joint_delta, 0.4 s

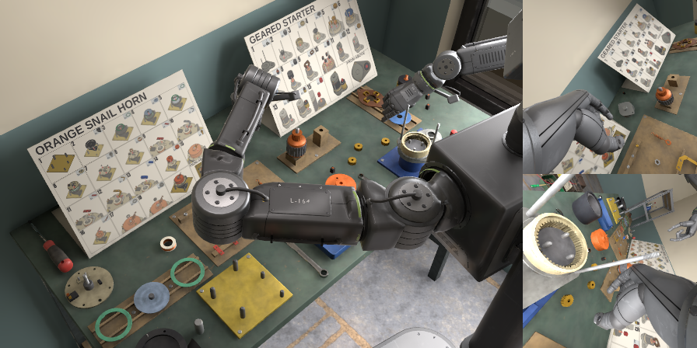R joints 88 55 -112 102 112 -27 -78, 520 -164 107, 43 5 -90, -11 99 0, 24, tips 13 13 105, 13 63 105, 5 36 62, -8 34 55, -18 33 50. L joints 98 66 -93 113 74 -62 37, 533 249 272, 0 0 -100, -97 26 0, 19, tips 13 -17 104, 13 -62 105, 6 -36 62, -8 -34 55, -18 -33 50. Torso joints 771. Base. Camera -325 705 1164, 59 -32 -74, -49 -87 -1

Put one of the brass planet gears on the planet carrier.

R401467514436516553421497t500503500i500501500m500500501r500500501l500500501 L501500501500501499500500t500500501i500499500m500500500r500500500l500500500 T499 B500500500
